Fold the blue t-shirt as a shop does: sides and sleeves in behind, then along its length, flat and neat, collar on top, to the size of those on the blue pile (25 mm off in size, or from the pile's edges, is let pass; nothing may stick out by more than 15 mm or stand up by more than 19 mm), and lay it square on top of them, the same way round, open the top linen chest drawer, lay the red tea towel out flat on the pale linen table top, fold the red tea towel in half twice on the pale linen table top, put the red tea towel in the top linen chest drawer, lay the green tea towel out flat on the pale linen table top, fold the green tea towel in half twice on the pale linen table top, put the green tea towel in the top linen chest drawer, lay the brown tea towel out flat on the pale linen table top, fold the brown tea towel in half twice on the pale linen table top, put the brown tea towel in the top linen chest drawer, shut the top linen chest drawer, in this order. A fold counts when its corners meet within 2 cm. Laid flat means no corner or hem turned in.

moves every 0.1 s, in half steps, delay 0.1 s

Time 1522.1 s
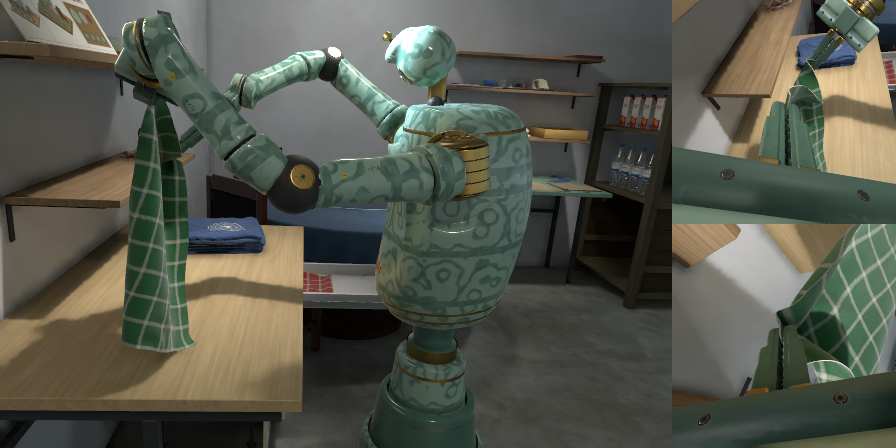C515 R407539549432564463574556463002e495484618 L413511493466539586588545514002e485538442

R506474511523500514500e508488497 L501514484493500521500
R506474511524502512500e507492498 L500514486492502520500
R506472511526502513500e506494500 L500514486492502520500
R506472511524502515500e506494500 L498514484493500521500
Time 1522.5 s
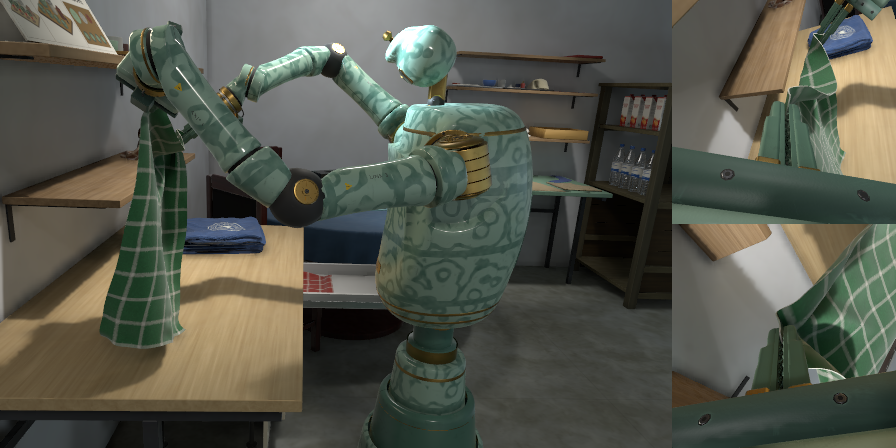C515 R408533552426563475567569473002e496482618 L413514489461539584581558510002e486543440

R506472511524502515500e504496498 L500514486493500521500
R507474510523502514500e501498499 L500516486493502521500
R506474508523502514500e501498499 L500514486493502521500
R506472508523502514500e505490491 L498514487493500521500
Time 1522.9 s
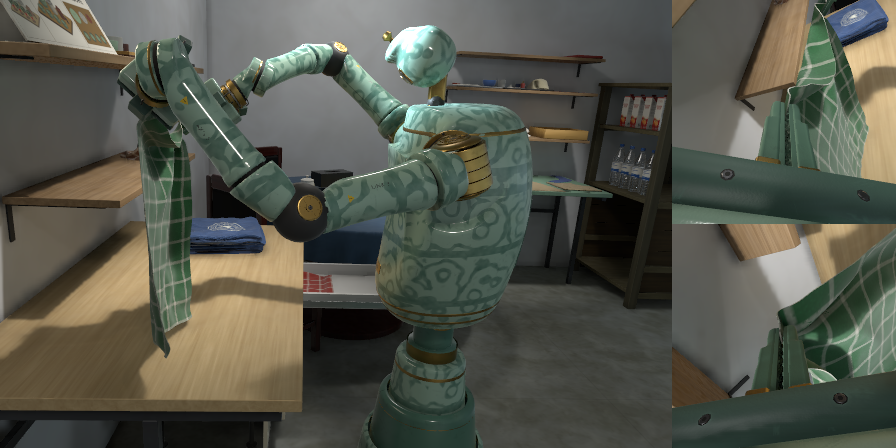C515 R409528554420558486559579486002e497481618 L413517486456536582570571506002e488548439

R509472508524502515500e511482486 L500516489492500520500
R510470507524502515500e508486488 L501514490492502520500
R509474505523502514500e501496493 L501512490495502520500
R504484504e498500496 L500510494496500513500
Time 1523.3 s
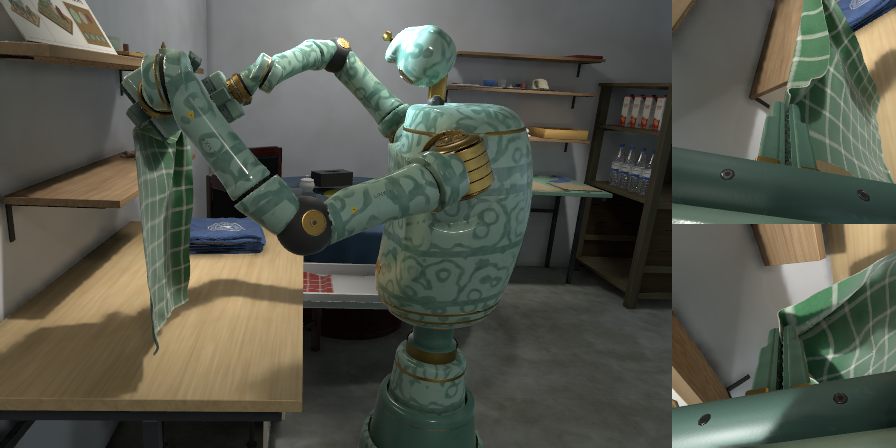C515 R411522555414551497551586499002e498479616 L412521484452533581559581502002e490553439

R501494501506500503500e499502499
hold
hold
hold
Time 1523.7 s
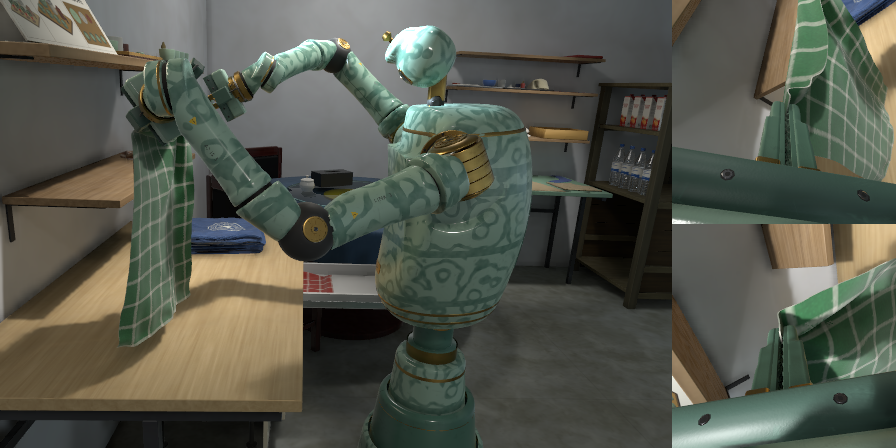C515 R411521556413550498550587502002e498479616 L412521484451533581557582501002e490554439

hold
hold
hold
hold
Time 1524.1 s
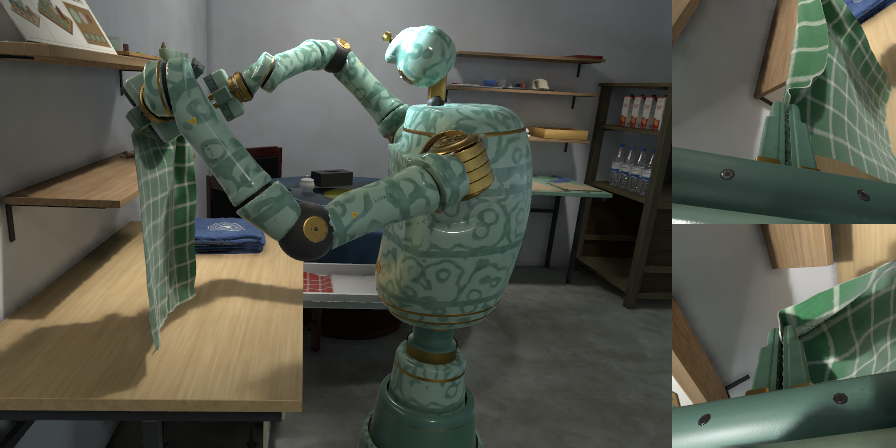C515 R411521555413550498550587502002e498479616 L412521484451533581557582501002e490554439

hold
hold
hold
hold
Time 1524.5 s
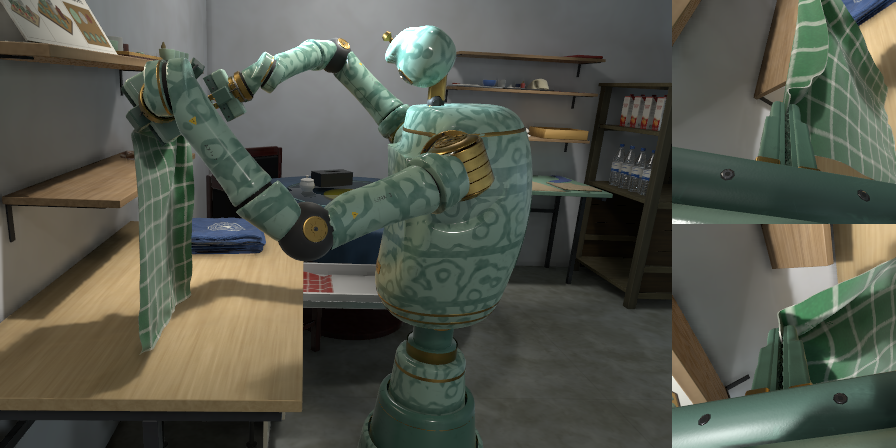C515 R411521555413550498550587502002e498479616 L412521484451533581557582501002e490554439

hold
hold
hold
hold
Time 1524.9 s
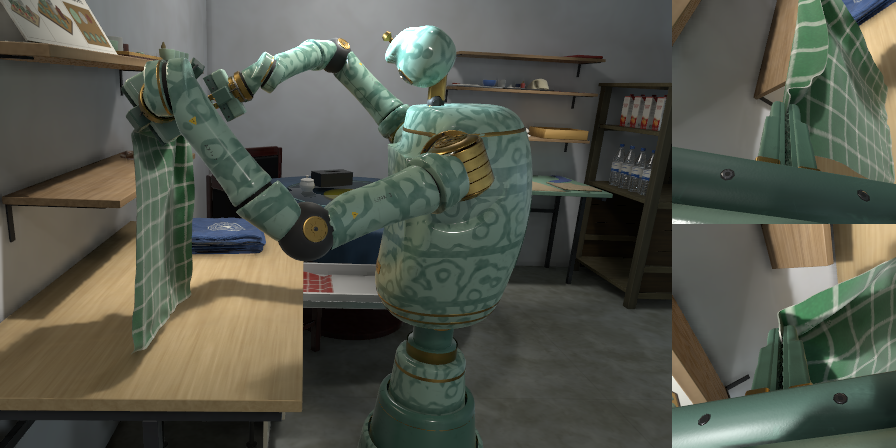C515 R411521555413550498550587502002e498479616 L412521484451533581557582501002e490554439

hold
hold
hold
hold
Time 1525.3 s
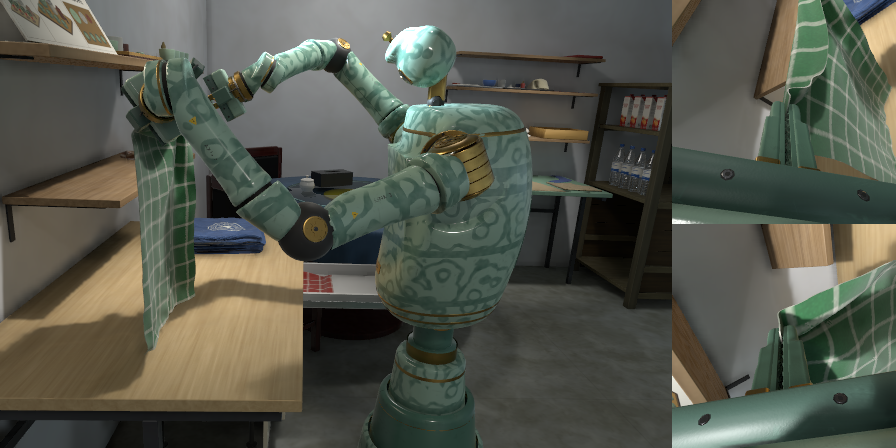C515 R411521555413550498550587502002e498479616 L412521484451533581557582501002e490554439

hold
hold
hold
hold
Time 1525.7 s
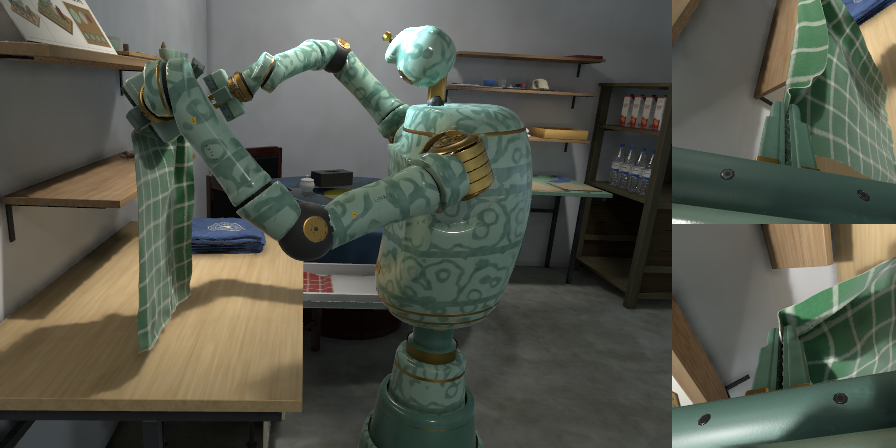C515 R411521555413550498550587502002e498479616 L412521484451533581557582501002e490554439

hold
hold
hold
hold
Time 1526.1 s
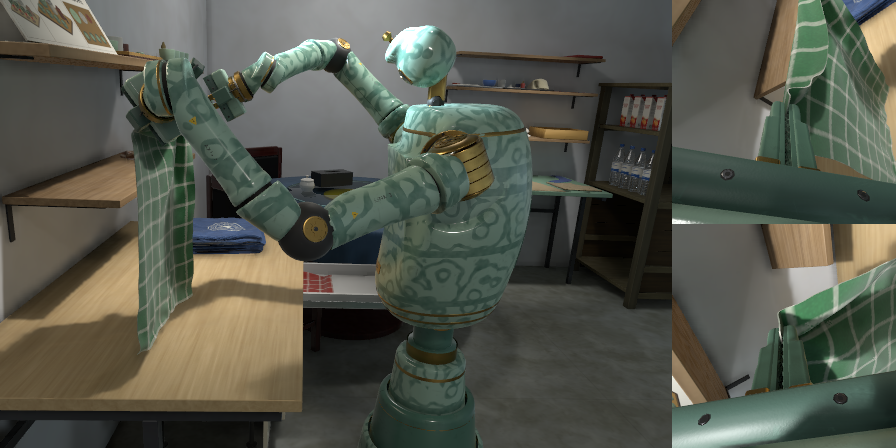C515 R411521555413550498550587502002e498479616 L412521484451533581557582501002e490554439

hold
hold
hold
hold
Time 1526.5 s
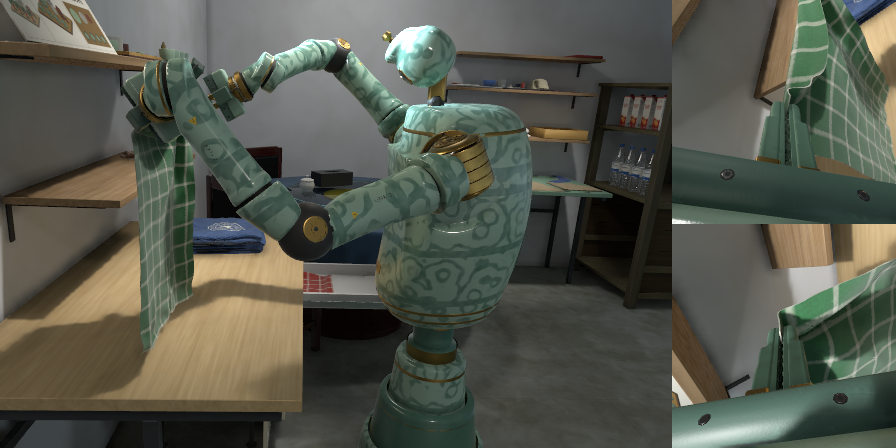C515 R411521555413550498550587502002e498479616 L412521484451533581557582501002e490554439

hold
hold
hold
hold
Re489514509
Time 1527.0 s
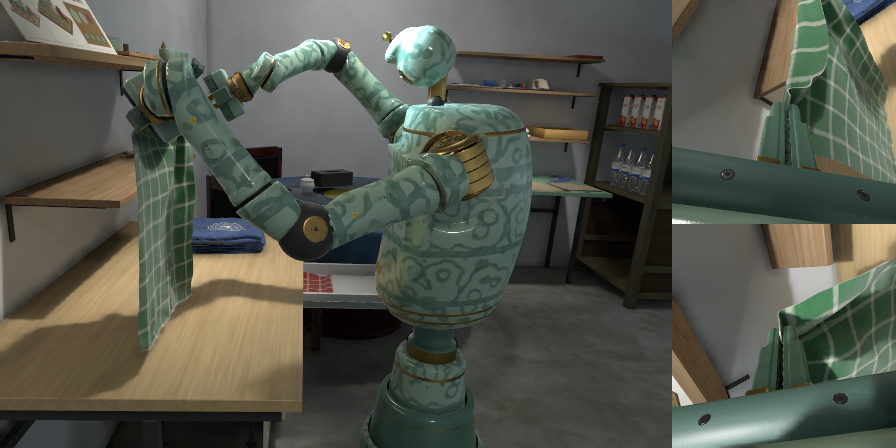C515 R411521555413550498550587502002e498479616 L412521484451533581557582501002e490554439

Re472540523
Re461562532
R499498501e458572529
Re460576522
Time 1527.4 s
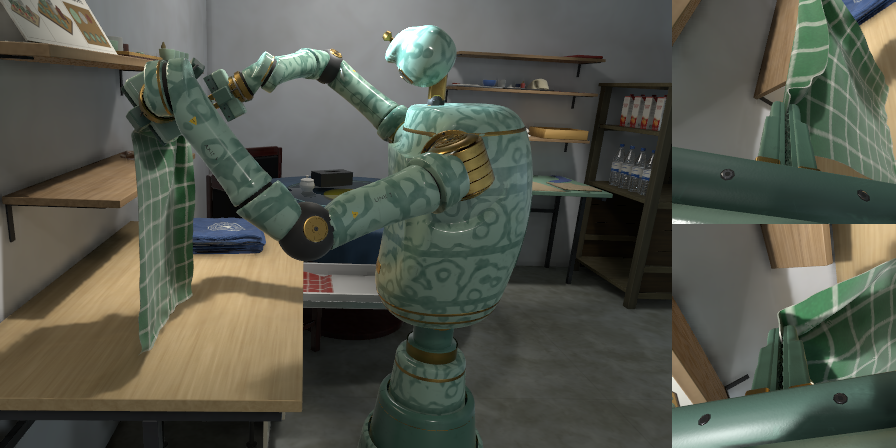C515 R411521555414550498550586502002e491490621 L412521484451533581557582501002e490554439

R500496500e462578517
Re463580507
Re468578502
R501500501499500501500e470580497
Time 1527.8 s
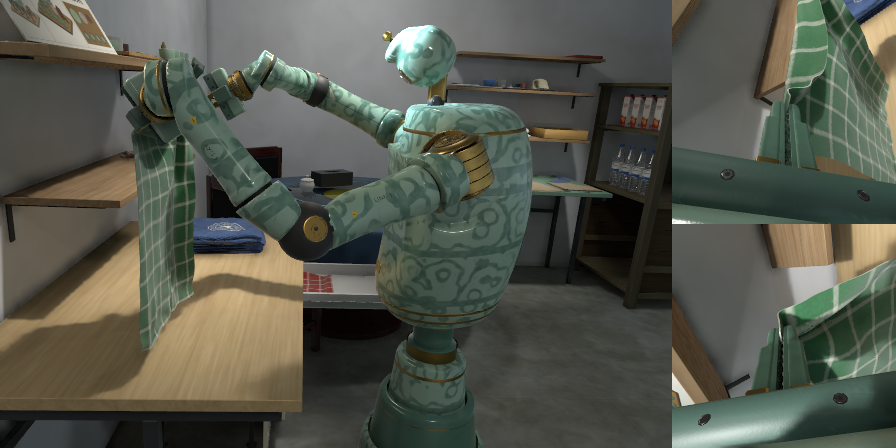C515 R411521555414551498551586502002e483506623 L412521484451533581557582501002e490554439

R500496500e473582488 Le500500500
R500498500e474582478
R500498500500502503500e477584469
Re481584465
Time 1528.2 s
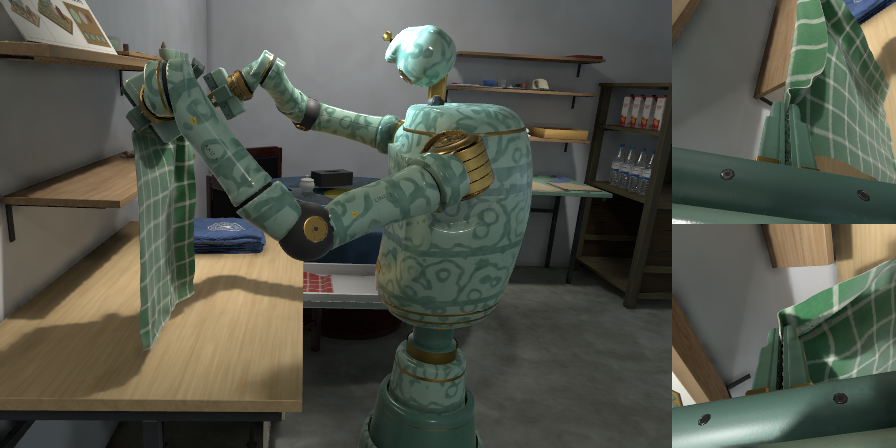C515 R411521556414551498551586501002e478524619 L412521484451533581557582501002e490554439

Re485582455
R500498500e489580448
Re493574444
R501500501e498548459
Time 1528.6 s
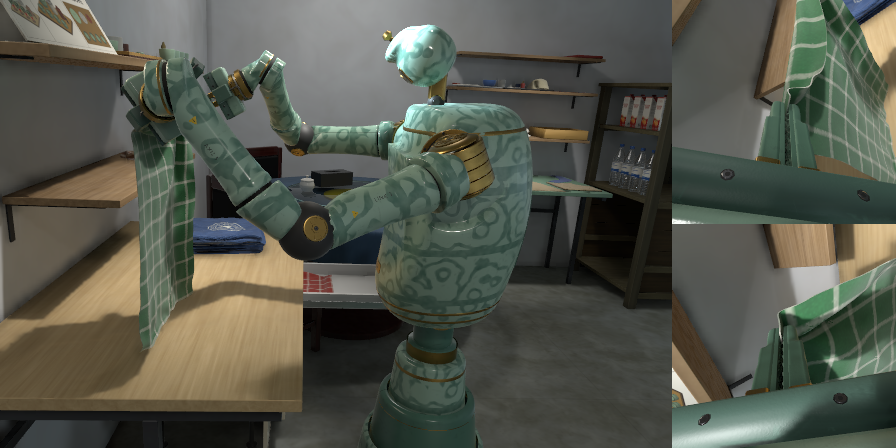C515 R411521556414551497551586501002e476540609 L412521484451533581557582501002e490554439

hold
hold
hold
hold
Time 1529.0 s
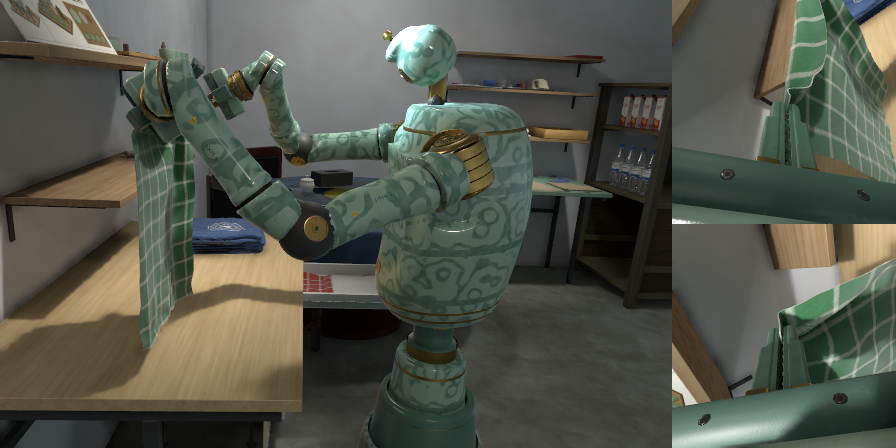C515 R411521556414550498550586501002e476543607 L412521484451533581557582501002e490554439

hold
R501496501 L503494497
R500492506 L503490494
R500490508 L501490493
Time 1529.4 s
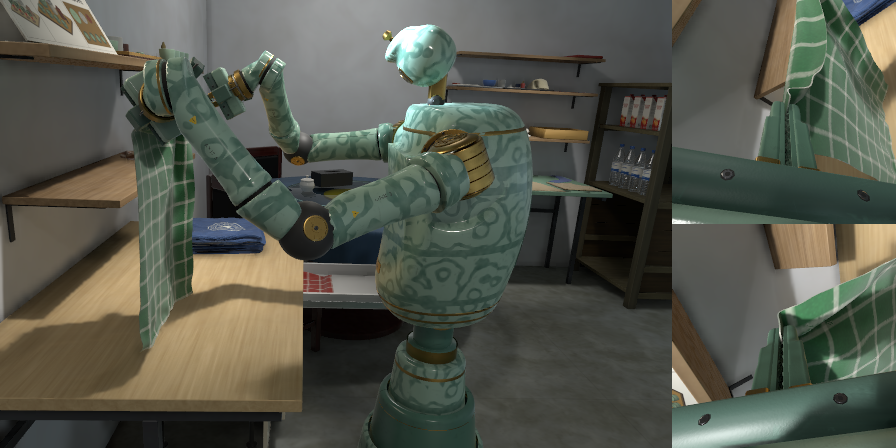C515 R411520556413550498550587502002e476542607 L412520483451533581557582501002e490553438

R502490507 L501492493
R502492507 L501492493
R502492507 L503492494
L503494497
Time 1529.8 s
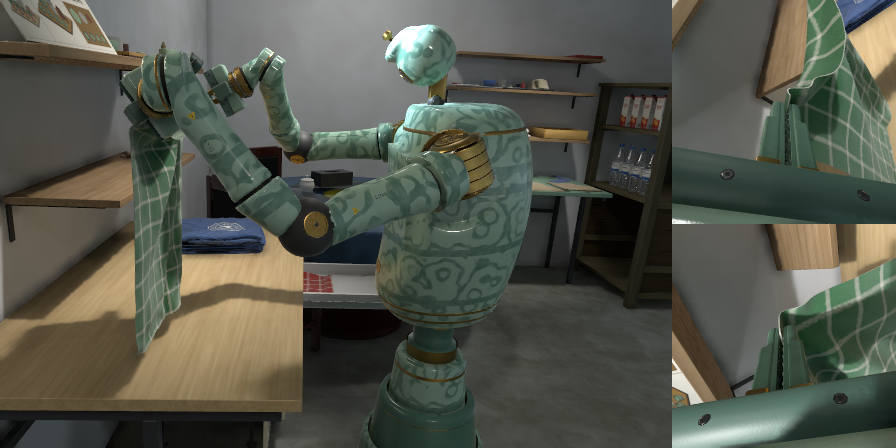C515 R411519558414550498550587502002e476541608 L412519482451533581557582501002e490552438

hold
R501498501
L500498500
hold
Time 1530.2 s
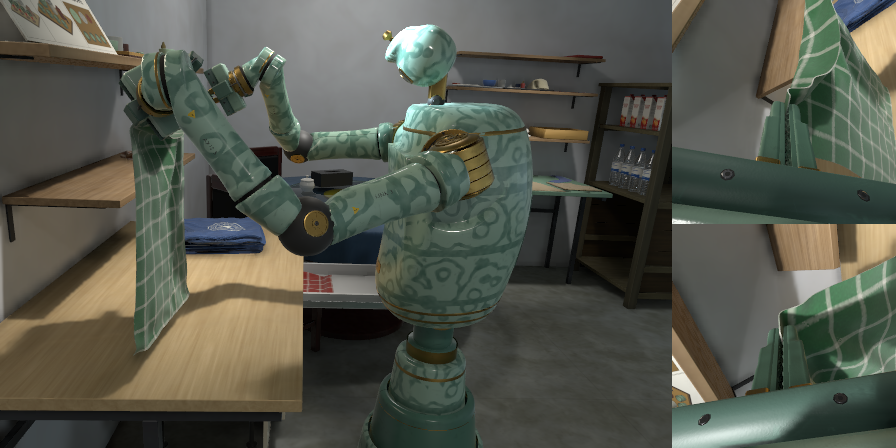C515 R411519558414550498550587501002e476541608 L412519481451533581557582501002e490552438

hold
hold
hold
hold
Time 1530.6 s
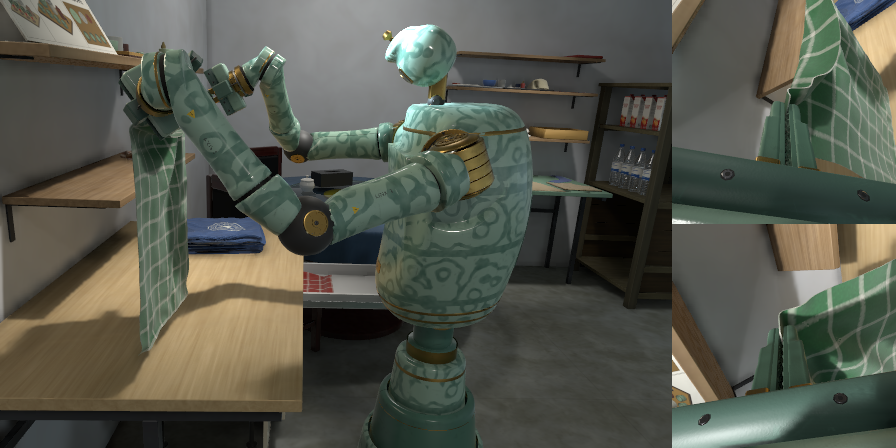C515 R411519558413550498550587501002e476541608 L412519481451533581557582501002e490552438

hold
hold
B502500500
B505501500
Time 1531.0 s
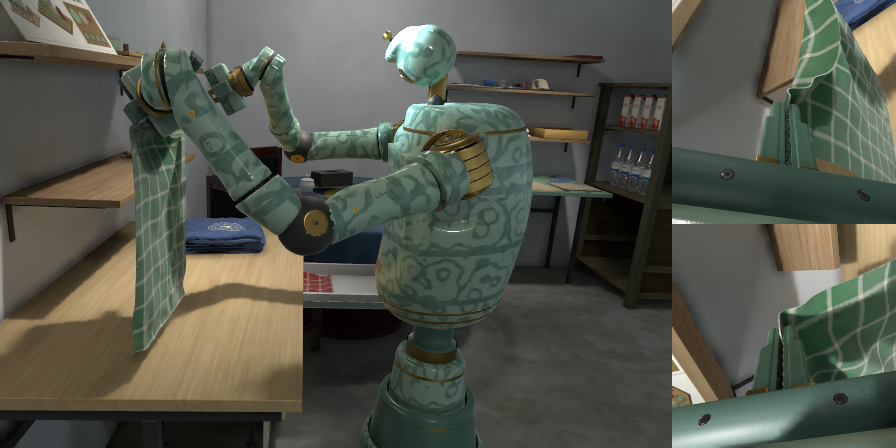C515 R411518558413550498550587501002e475541608 L412518481451533581557582501002e490552438

L500500500 B508503500
R500500500 B511504499
B514504499
B517505500
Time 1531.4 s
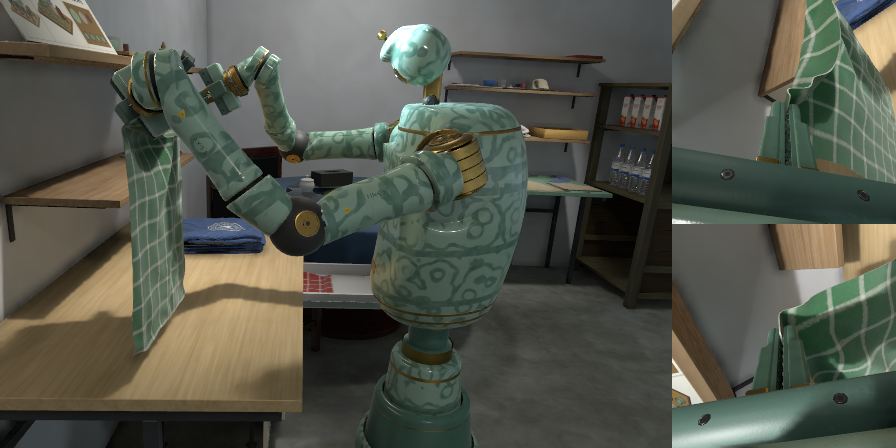C515 R406518556413550498550587501002e471541607 L408519480451533581557582501002e485552436

B520506500
B521506499
B523506499
B524507499
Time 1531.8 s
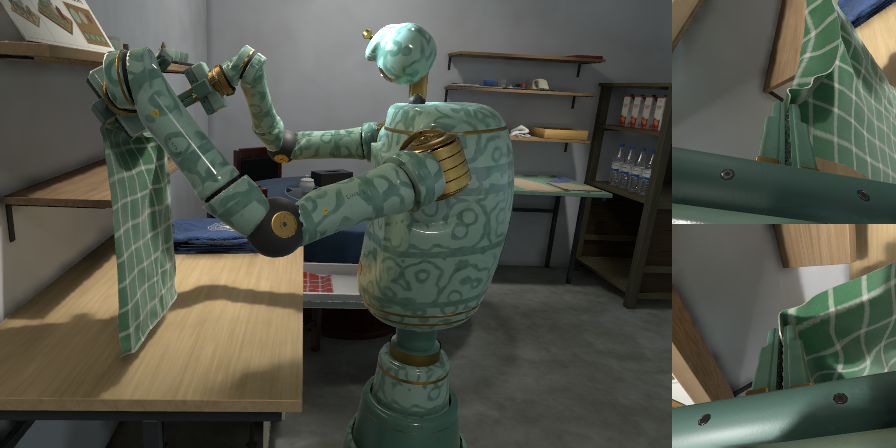C515 R397519554414550498550587501002e463541604 L399519477451533581557582501002e476552434

B525507499
B524507499
B524507499
B523507499
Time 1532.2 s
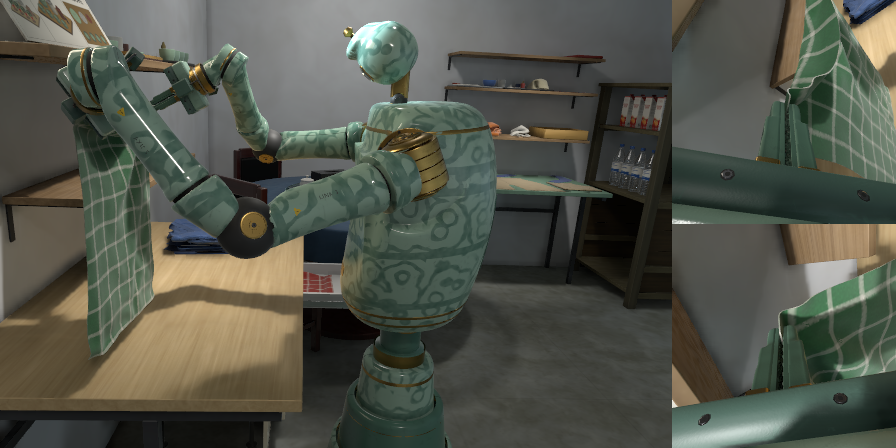C515 R387519551414550498550587501002e453541601 L388519475451533581557582501002e466552431

B521507499
B519506499
B517505500
B514504500
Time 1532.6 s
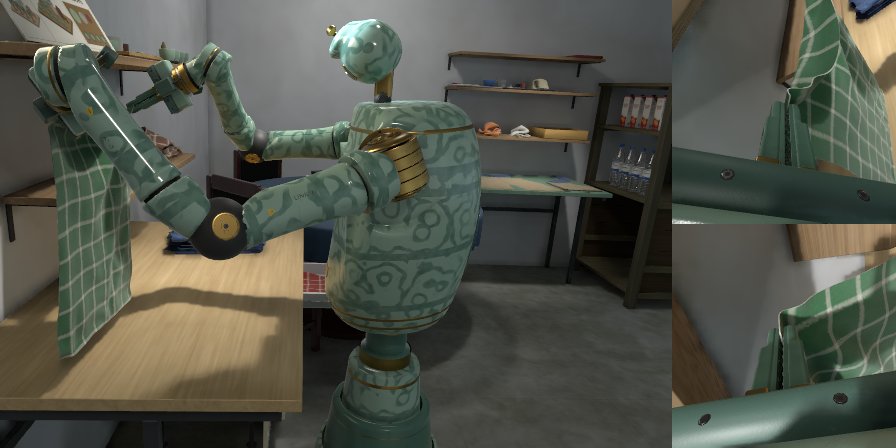C515 R379519549414550499550587501002e444541598 L380519472452533581557582501002e457552428

B511503499
B508502499
hold
hold
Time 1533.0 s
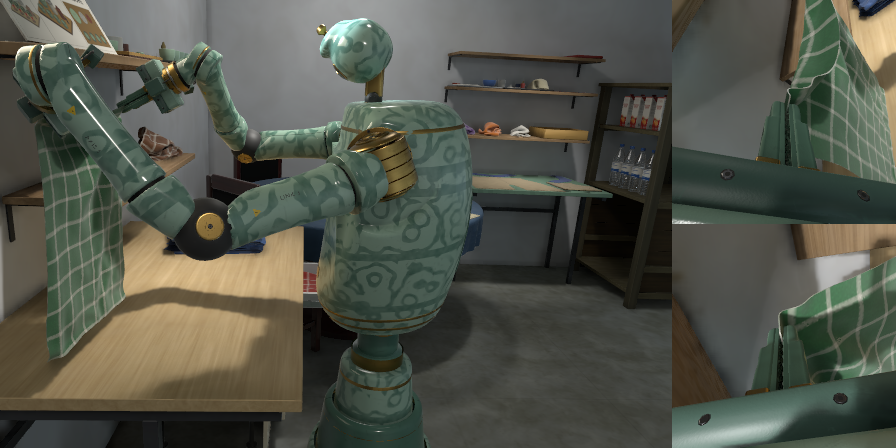C515 R375519548414550499550586501002e441541598 L376519472452533581558582501002e454552427

hold
hold
hold
hold
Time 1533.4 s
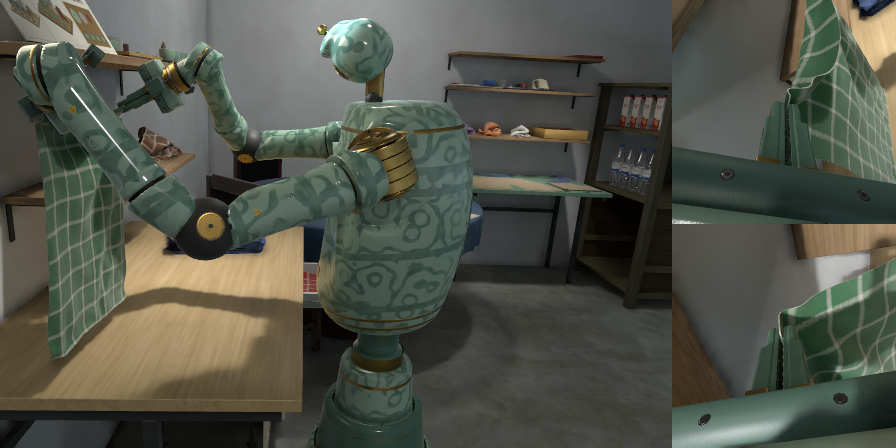C515 R376519548413550499550587501002e441541598 L377519472452533581557582501002e454552427

hold
hold
hold
hold
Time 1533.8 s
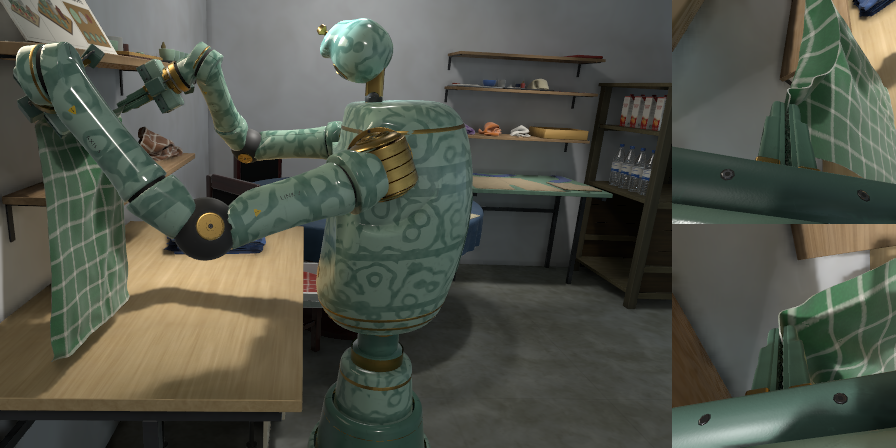C515 R376519548413550499550587501002e441541598 L377519472452533581557582501002e454552427

hold
hold
R497508503500500506500 L499508499499500510500
R493518504499500513500 L497518497501500520500
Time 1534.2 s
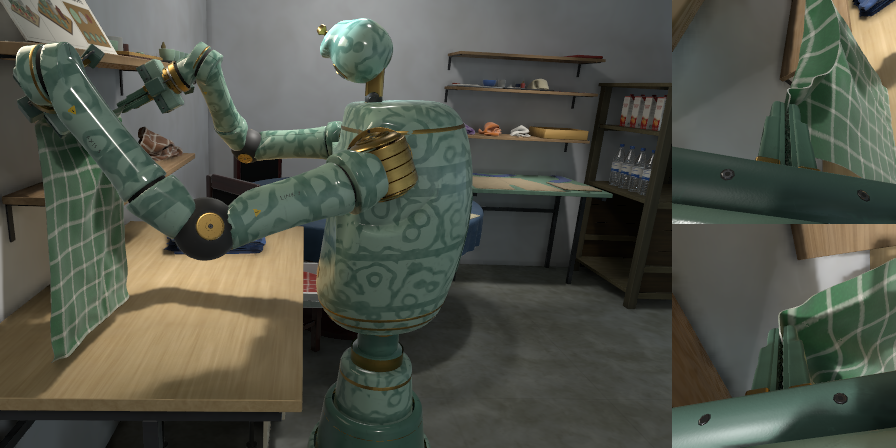C515 R376519548413549499549587501002e442542598 L376519471451532581555583500002e454553427

R489522506499500516500 L491522497501500523500
R487520505500498517500 L489520497501498523500
R486516503500498517500 L487514499499498524500
R483512500499500516500 L484512499501498523500
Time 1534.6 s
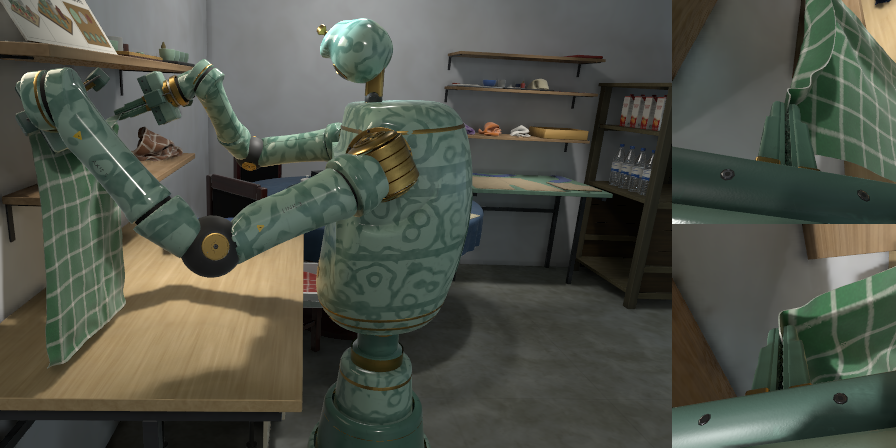C515 R373524549408539498538592501002e444548603 L374524471446524581541591501002e456561430

R480508501500500511500 L482510499500500517500
R475508501 L479510499
R470508499500500503500 L473508499500500503500
R467506499499500504500 L467504499500498503500
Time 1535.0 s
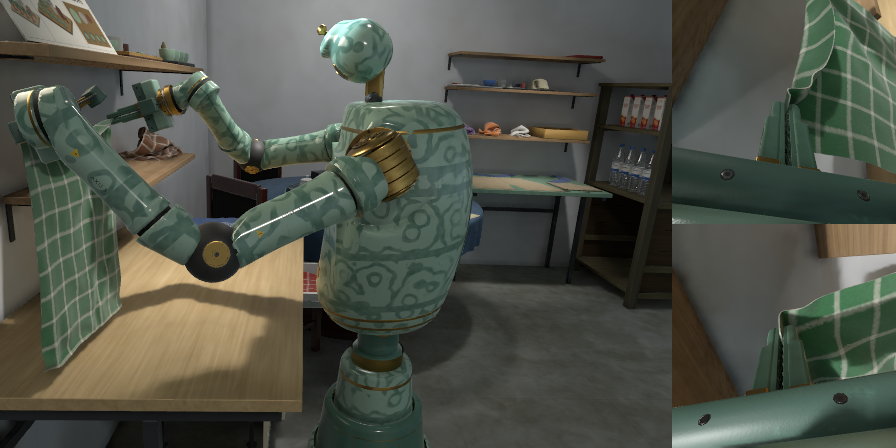C515 R367526549406534498534594501002e444549604 L369526471444519581534594501002e454562433

R462504500 L459504500
R456504500500498503500 L453504500500498503500
R452502498 L450502500500500503500
R452500498500500503500 L450500500500500503500
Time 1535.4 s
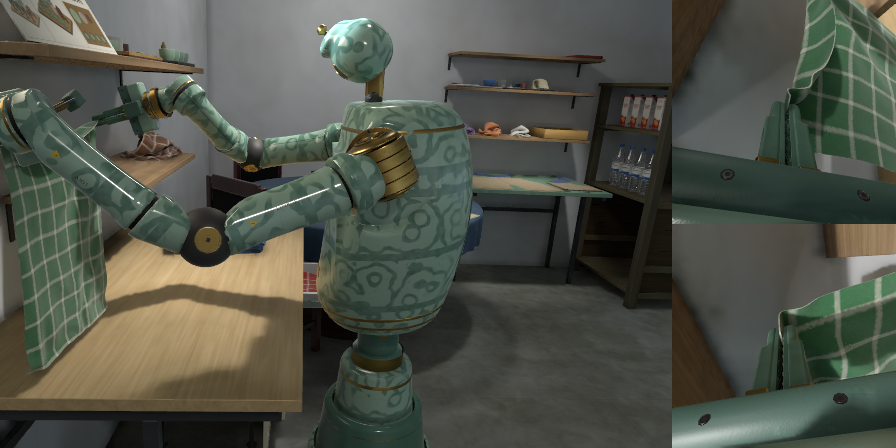C515 R357527549405532498532595501002e443547602 L360527471444518581532595501002e450555437

R465498500 L465500500
R482498499 L480498501
R494498500 L493498499499498501500
hold
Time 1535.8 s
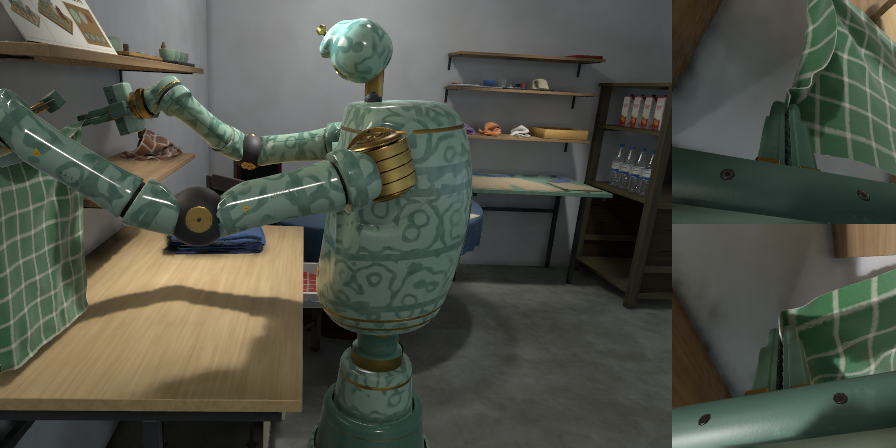C515 R352527549405531498531595501002e442545600 L354527471444518581531595501002e448550440

R501498501
R503498500 L503498500
R510502501 L508502500
R518508501 L517506500501500499500
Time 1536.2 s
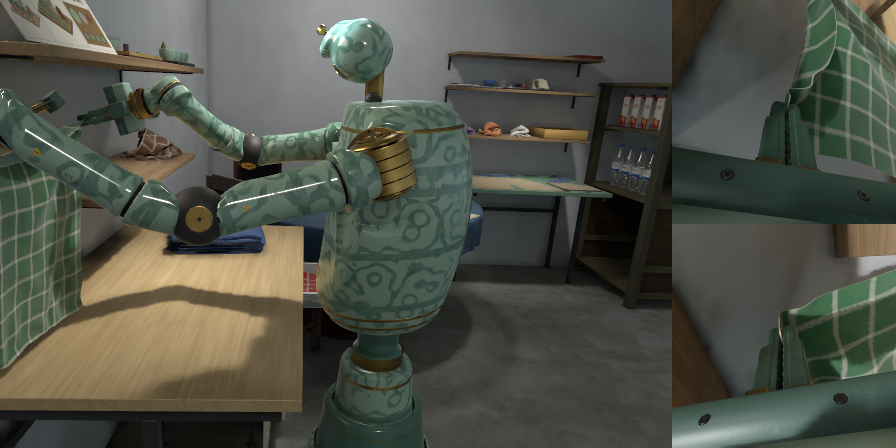C515 R353528549405531498531595501002e443546600 L354527471444518581531595501002e448551439

R526512502499500499500 L525512499500500497500
R530514501500500497500 L531514499500500497500
R531516499500500497500 L533518501
R533518501500500497500 L533518501500502497500
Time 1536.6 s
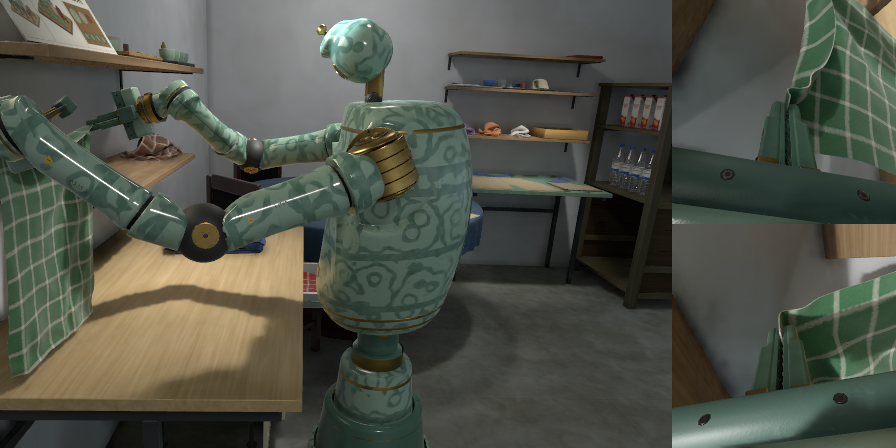C515 R358531549405533498533595501002e444549603 L360531471443519580533594501002e452558437

R531522502500500494500 L533520501500502494500
R531522502501500493500 L533520501500500494500
R533524501501500493500 L534524502501500493500
R535524500500502492500 L535526500500502492500
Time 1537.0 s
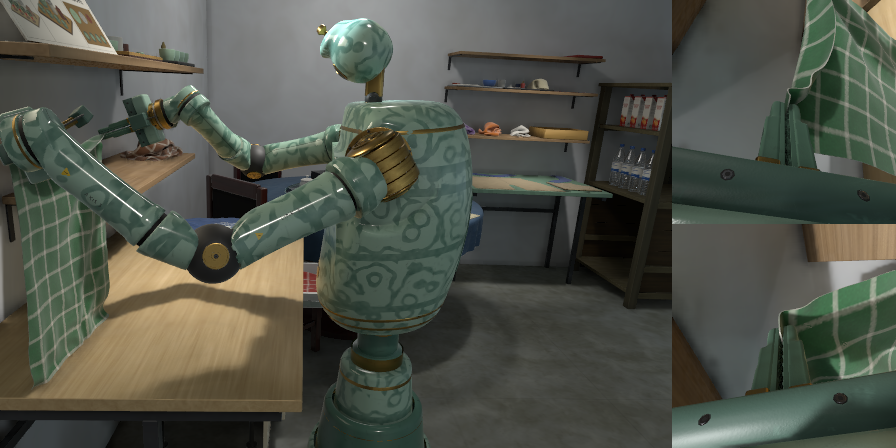C515 R365535549407536497536593501002e446553605 L367535471444521580537593501002e456565434

R538530500500500489500 L538530500501502490500
R542534502501500487500 L542534502500500489500e527534489
R547540503501500484500 L547538500500500486500
R551546502501500484500 L552544500501502484500
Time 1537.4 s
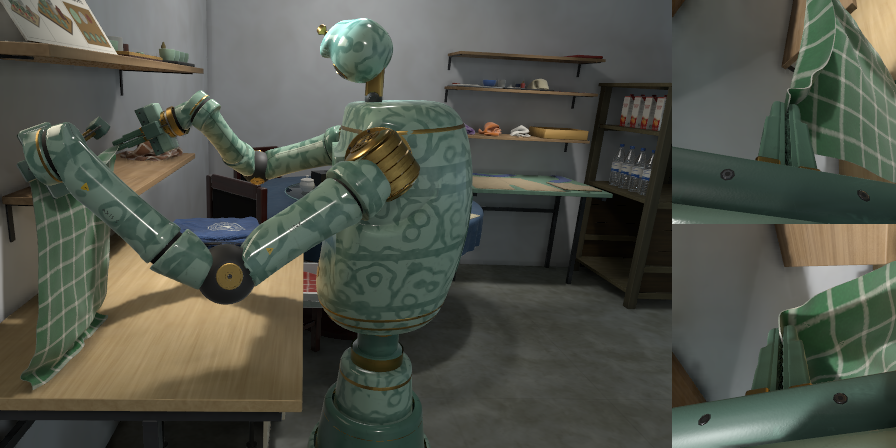C515 R374543550411545498545589501002e448558606 L376543471446526580545589501002e462573431

R555552500500500483500 L557552501501502484500
R561556500500502483500 L559556501500502483500
R565560501501502484500e519534507 L564560503500502483500
R568566501502500483500 L568566501501502484500
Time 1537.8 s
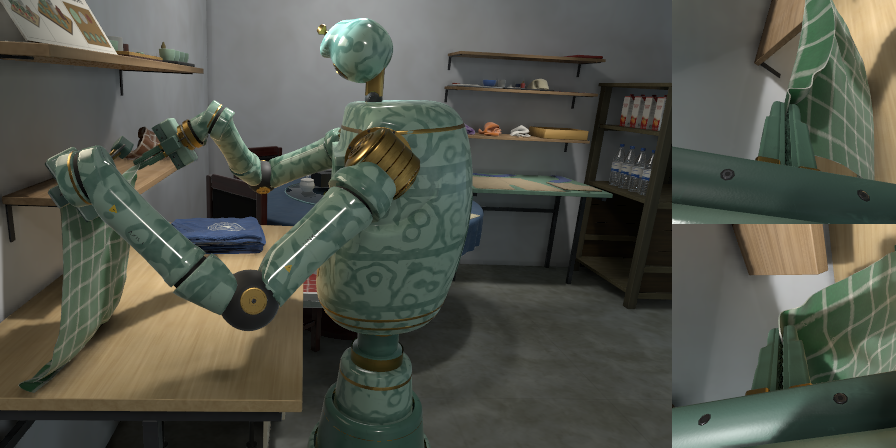C515 R386554550416554498554584501002e451566607 L388554471450532580555584501002e473581426

R572572502501500482500 L574572501501500484500
R575574502500500483500 L575574499500500483500e575542485
R576576501500500483500 L576576501500502483500e575540491
R578578502500500483500 L578578502501502484500
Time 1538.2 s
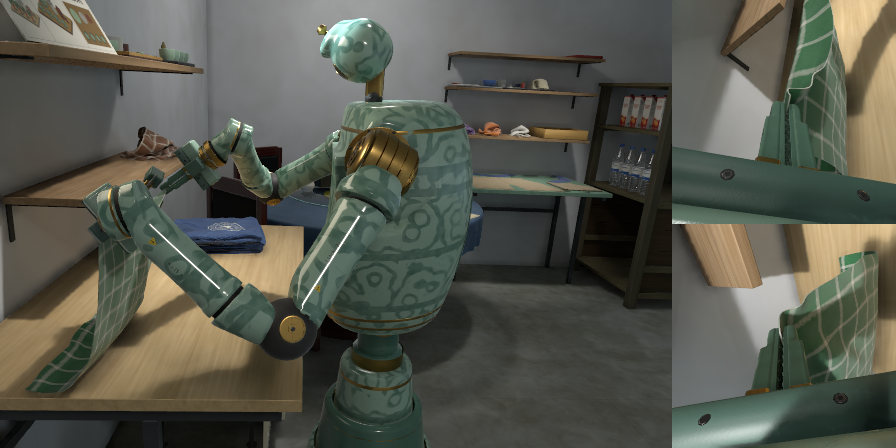C515 R402570550423564497564577501002e458575610 L404570471453537581564577502002e489590423

R578580502501502484500 L578578502500502486500
R574574501502502486500 L572574502500502486500
R547548500501500490500 L545546502
L516518501
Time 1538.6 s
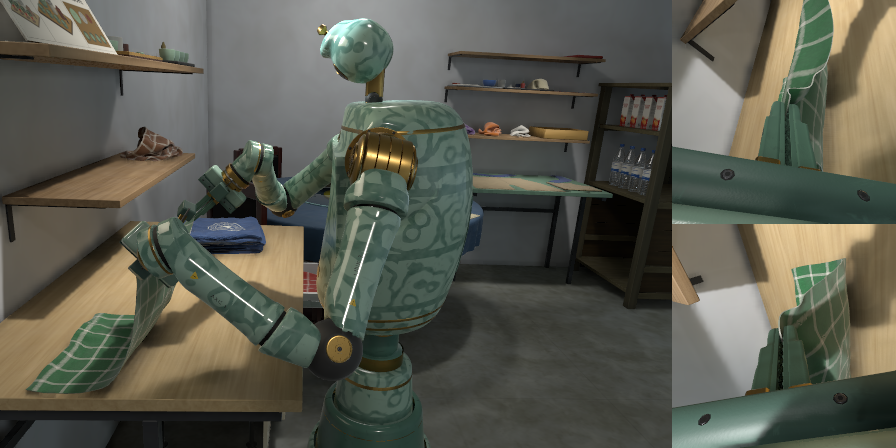C515 R416583550429570498570571502002e466583612 L418584472457540581570571502002e504596422

R500504500
hold
L501498499
hold
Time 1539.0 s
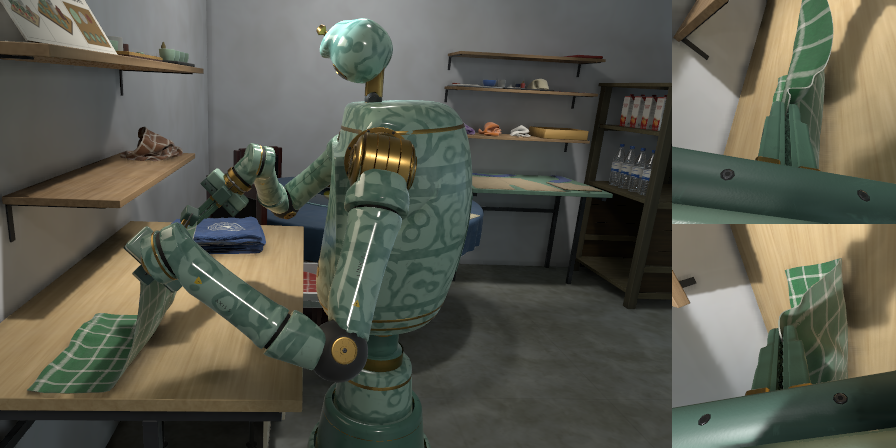C515 R416584550429571498571571502002e466583612 L418584472458540581570571501002e504596422

hold
hold
hold
hold
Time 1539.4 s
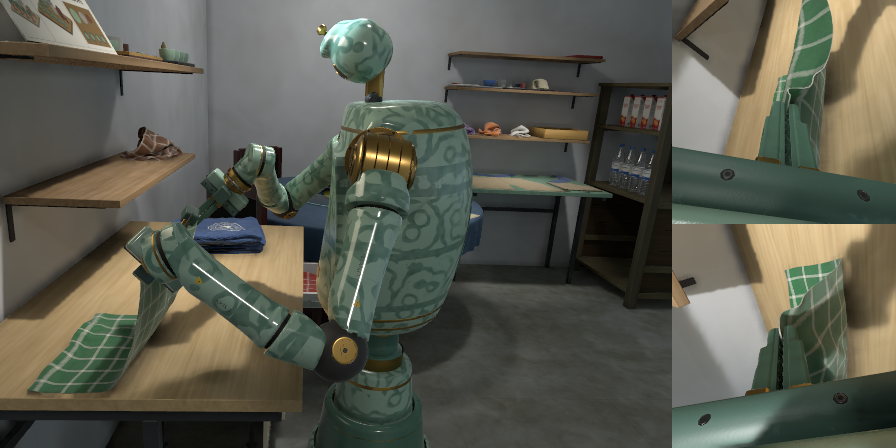C515 R416584550429571498571571502002e466583612 L418584472458540581570571501002e504596422

hold
hold
hold
hold
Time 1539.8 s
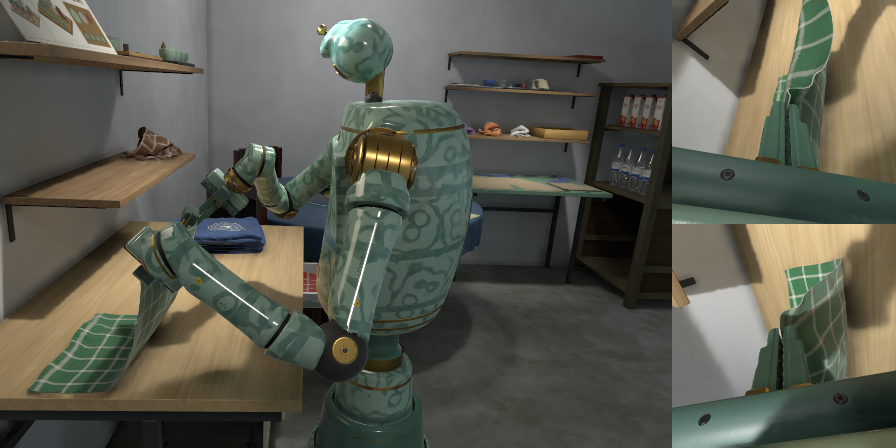C515 R416584550429571498571571502002e466583612 L418584472458540581570571502002e504596422

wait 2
R499500501 L499500501 B499500500
R496500502 L496500502 B498500500
R493498502 L493498502 B496501500
R490498502 L490498502 B495501500
R489498500 L489498500 B494501500
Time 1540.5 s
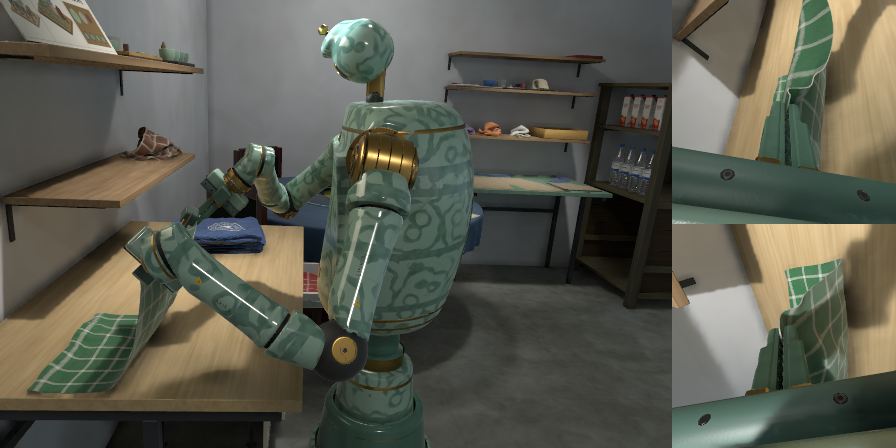C515 R416584550429571498571571502002e467582612 L417584472458540581570571501002e504596422

R486498503 L486500503 B492501500
R483498503 L483500503 B491501500
R483498503 L482498502e482500510 B490502500
R479500502 L479498502e479500510 B489502500
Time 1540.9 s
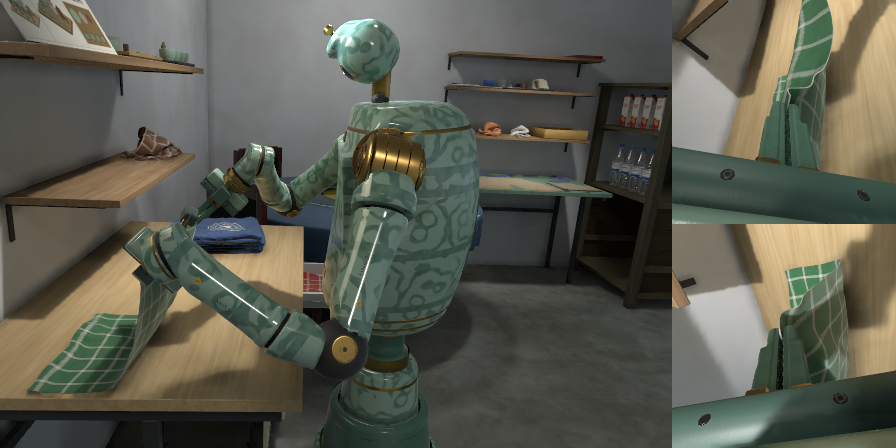C515 R416584551429571498571571502002e470581612 L417584472458540581570571501002e504595423

R476500502 L477500503e478498509 B488502500
R475498503 L476498505e476496508 B487502500
R475496506 L475498503e475496509 B486502500
R473498505 L473498502 B485502500
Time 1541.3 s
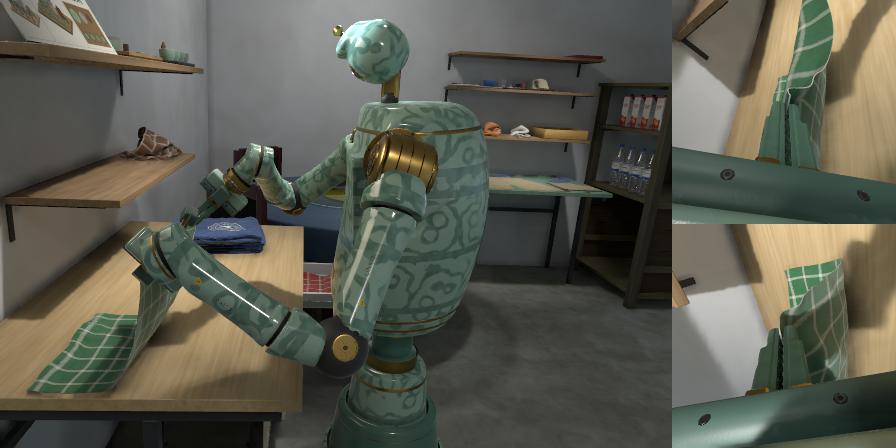C515 R416584550429571498571571502002e474579612 L417584472458540581570571501002e505595424

R472498504 L470498505 B484502500
R472498504 L470498505 B484502500
R469498504 L469498504 B484503500
R468500505 L468498505 B484503499
